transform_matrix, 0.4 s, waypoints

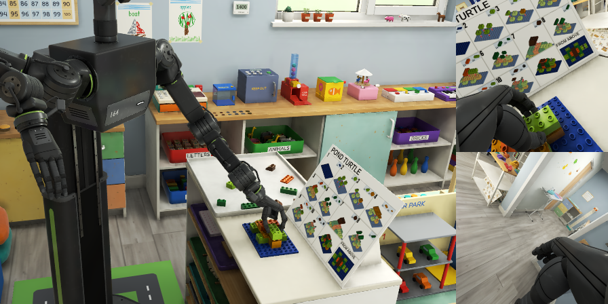R 277 -442 421, -1 0 -100, 92 -39 -1, 81, tips 13 -10 103, 18 89 104, 3 90 105, -11 90 102, -24 88 86. L 535 196 57, 19 -18 -96, -71 -70 -1, 26, tips 13 -21 104, 20 -59 105, 5 -59 105, -9 -36 47, -18 -35 43. Base. Camera 1013 -1094 910, -42 82 -40, 88 47 5
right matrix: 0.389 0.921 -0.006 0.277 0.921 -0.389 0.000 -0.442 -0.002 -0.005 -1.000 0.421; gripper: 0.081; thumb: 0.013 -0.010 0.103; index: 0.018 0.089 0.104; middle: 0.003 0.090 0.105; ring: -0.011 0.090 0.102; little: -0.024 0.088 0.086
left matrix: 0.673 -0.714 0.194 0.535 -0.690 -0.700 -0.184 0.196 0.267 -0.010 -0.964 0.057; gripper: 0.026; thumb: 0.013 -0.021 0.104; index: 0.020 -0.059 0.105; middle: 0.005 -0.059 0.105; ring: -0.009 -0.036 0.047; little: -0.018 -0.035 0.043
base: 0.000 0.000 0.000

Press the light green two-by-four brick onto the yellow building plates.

right matrix: 0.389 0.921 -0.006 0.278 0.921 -0.389 0.000 -0.442 -0.003 -0.005 -1.000 0.421
left matrix: 0.673 -0.714 0.193 0.534 -0.690 -0.700 -0.184 0.196 0.267 -0.010 -0.964 0.053; gripper: 0.011; thumb: 0.015 -0.043 0.097; index: 0.019 -0.047 0.102; middle: 0.005 -0.048 0.101
